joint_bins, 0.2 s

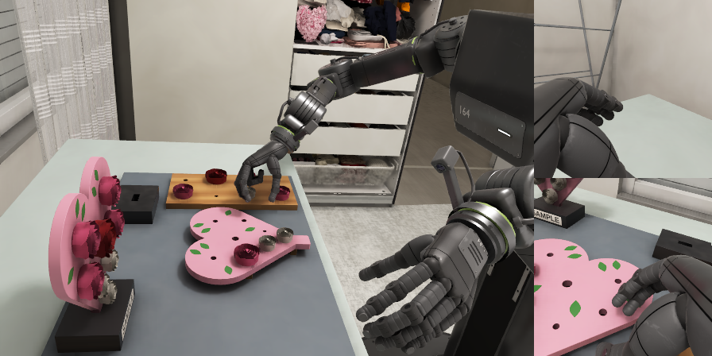R joints 53 47 -73 113 34 -51 87, 517 -68 80, 2 52 -86, 100 -4 0, 34, tips 13 16 104, 20 63 105, 6 63 105, -8 34 52, -18 33 47. L joints -5 30 12 139 -3 -74 86, 484 360 211, 78 -15 -61, -38 -88 -27, 81, tips 13 10 103, 18 -89 104, 3 -90 105, -11 -90 102, -24 -88 86. Torso joints 668. Base. Camera 653 646 480, -18 -88 -44, -98 16 8

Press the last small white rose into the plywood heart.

135 148 122 122 158 142 86 110 128 128 128 128 128 128 128 128 128 128 128 129 128 128 128 128 128 128 128 128 128 128 255 128 128 128 128 128 128 128 128 128 128 128 128 128 128 128 128 128 128 128
